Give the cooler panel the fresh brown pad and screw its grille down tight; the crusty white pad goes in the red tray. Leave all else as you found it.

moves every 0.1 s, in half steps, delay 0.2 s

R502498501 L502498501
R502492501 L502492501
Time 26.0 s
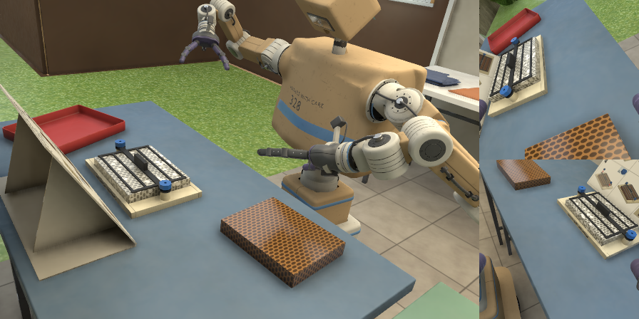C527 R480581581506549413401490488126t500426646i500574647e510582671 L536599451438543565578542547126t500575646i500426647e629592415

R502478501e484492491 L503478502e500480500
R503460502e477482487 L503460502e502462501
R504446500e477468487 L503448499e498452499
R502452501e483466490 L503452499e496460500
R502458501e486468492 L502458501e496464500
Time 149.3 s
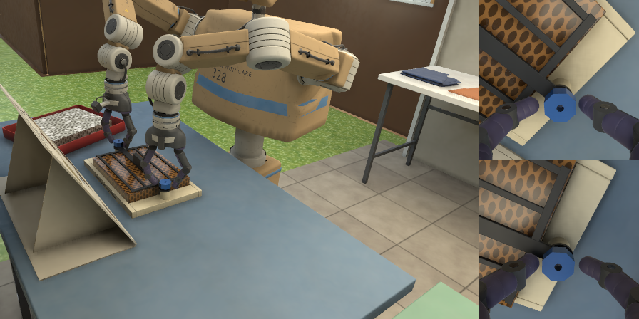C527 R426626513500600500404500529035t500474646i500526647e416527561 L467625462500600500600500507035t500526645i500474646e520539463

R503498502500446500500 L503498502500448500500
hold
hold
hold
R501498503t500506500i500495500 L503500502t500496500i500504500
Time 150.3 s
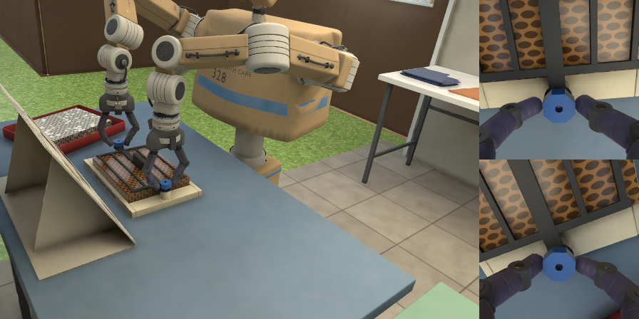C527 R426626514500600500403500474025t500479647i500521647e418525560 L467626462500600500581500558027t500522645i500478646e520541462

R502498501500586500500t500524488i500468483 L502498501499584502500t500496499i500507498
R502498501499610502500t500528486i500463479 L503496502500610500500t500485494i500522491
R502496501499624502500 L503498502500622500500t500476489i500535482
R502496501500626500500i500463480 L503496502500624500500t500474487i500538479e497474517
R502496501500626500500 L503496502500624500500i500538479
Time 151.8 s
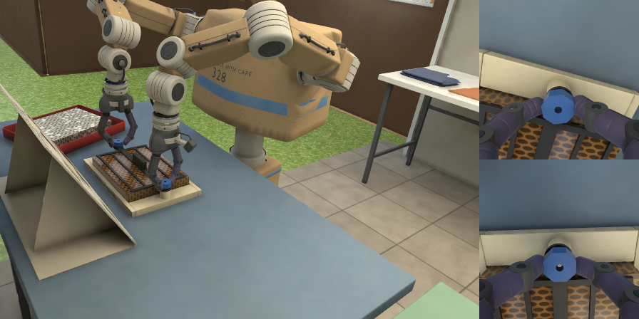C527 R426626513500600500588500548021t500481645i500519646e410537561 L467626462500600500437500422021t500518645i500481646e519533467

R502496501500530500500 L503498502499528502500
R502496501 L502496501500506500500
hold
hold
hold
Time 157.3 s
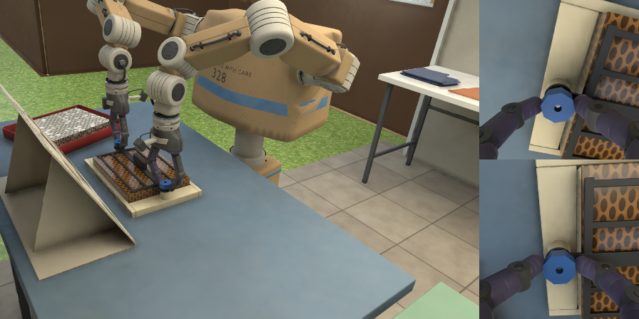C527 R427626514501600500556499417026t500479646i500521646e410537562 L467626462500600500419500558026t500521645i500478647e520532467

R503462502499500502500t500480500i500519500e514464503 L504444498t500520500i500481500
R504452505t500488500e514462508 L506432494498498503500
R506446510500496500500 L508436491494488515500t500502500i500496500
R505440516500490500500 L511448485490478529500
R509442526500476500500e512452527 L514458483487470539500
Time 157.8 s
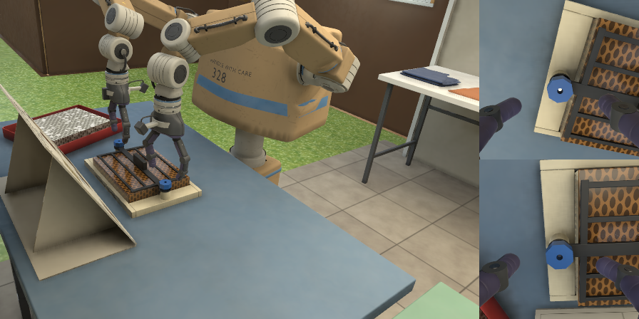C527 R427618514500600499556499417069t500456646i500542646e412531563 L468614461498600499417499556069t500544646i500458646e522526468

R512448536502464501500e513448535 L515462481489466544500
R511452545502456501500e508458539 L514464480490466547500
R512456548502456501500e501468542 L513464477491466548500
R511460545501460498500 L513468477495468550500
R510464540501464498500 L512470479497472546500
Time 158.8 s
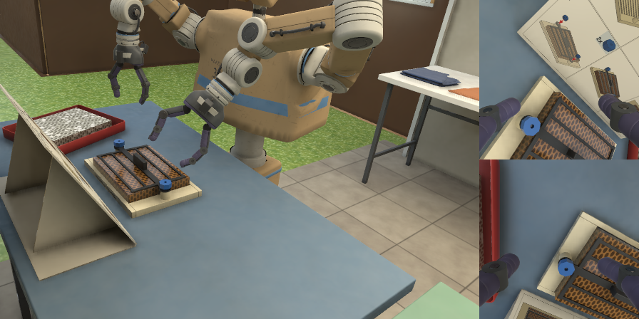C527 R430597532500600500592500460070t500456646i500543646e413513583 L472597450437572471423438514070t500544646i500457646e560523449

R502496504501498498500
R501498503
hold
hold
hold
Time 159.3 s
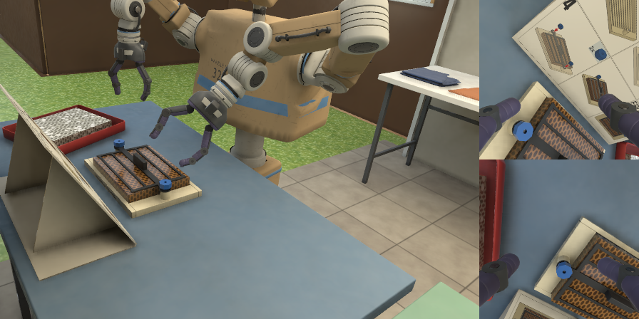C527 R431596533500600500593500463070t500456646i500543646e413513584 L472596449435570470425435513070t500544646i500457646e562523449

L501498503
L499498502
hold
hold
L501498503
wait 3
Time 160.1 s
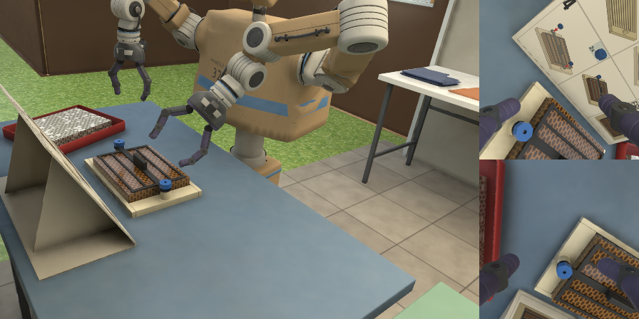C527 R431596533500600500593500463070t500456646i500543646e413513584 L472596449435570470425436513070t500544646i500457646e561523449

hold
hold
hold
hold
hold
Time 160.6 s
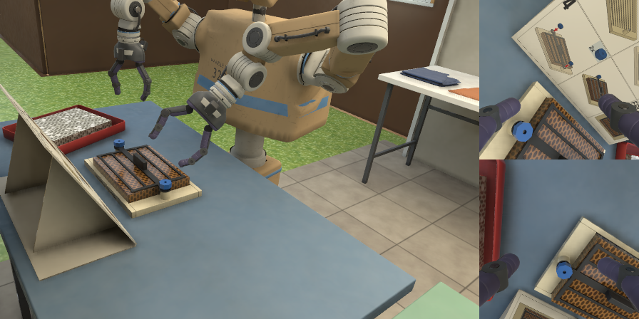C527 R431596533500600500593500463070t500456646i500543646e413513584 L471596449435570470425436513070t500544646i500457646e561523449

done
